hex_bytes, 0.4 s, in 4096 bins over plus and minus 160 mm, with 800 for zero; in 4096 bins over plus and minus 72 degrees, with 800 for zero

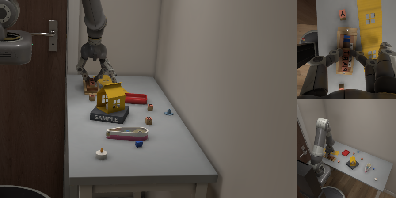R -211 565 1914, -5 97 25, 98 0 21, 17, tips 0 -22 176, 30 106 172, 0 18 178, -30 100 175. Camera 617, 3 32 95, 100 -8 0

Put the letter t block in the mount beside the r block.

7DB805832800800800FD1800800800800800800800800800800800800
